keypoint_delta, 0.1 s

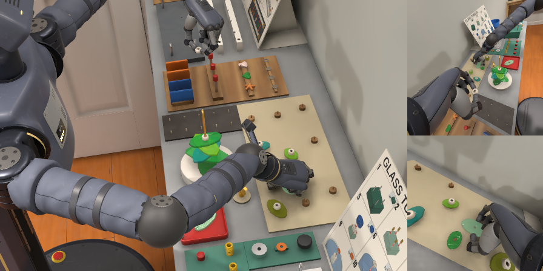R 115 1189 1038, -4 97 26, 99 0 16, 19, tips 17 23 107, 17 70 107, 6 44 64, -10 41 58, -21 41 53. L -86 956 1283, -21 94 -26, -78 0 62, 4, tips 18 -33 106, 19 -60 108, 7 -44 67, -10 -41 60, -21 -41 54. Camera 2012, -5 69 72, 100 8 0

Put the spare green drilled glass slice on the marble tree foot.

R500500500515499503485500498t501505499i501496499m500500499r499500500l501500500 L501500500502500497495500503t500499499i500503499m500500500r500500500l500500499
